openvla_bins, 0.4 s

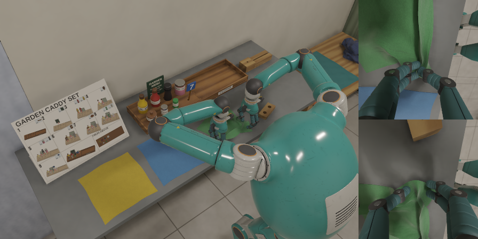R 327 13 1646, 0 67 74, 61 59 -53, 31, tips 0 -25 146, 12 24 147, -12 23 147. L 176 95 1565, 1 67 74, 57 61 -55, 0, tips 0 6 145, 12 -3 148, -12 -3 146. Base. Camera 2074, 0 -67 -74

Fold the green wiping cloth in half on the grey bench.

128 128 128 128 128 128 33 128 134 128 128 123 128 128 122 128 128 128 128 128 128 128 0 128 128 128 128 128 128 128 128 128 128 128 128
